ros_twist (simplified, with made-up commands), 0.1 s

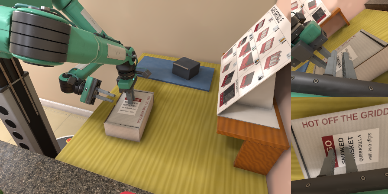R 533 27 85, 10 0 -99, 4 -100 0, 20. L 466 -29 123, 99 -8 -13, -15 -66 -74, 12. Base. Camera 771 -601 617, -21 76 -61, 96 27 0

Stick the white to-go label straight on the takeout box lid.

right_twist: {linear: {x: 0.002, y: -0.037, z: 0.080}, angular: {x: 0.00, y: 0.00, z: 0.00}}
right_gripper: {position: 0.020}
left_twist: {linear: {x: -0.041, y: 0.033, z: 0.016}, angular: {x: -0.07, y: -0.03, z: -0.13}}
left_gripper: {position: 0.012}
cmd_vel: {linear: {x: 0.000, y: 0.000}, angular: {z: 0.00}}
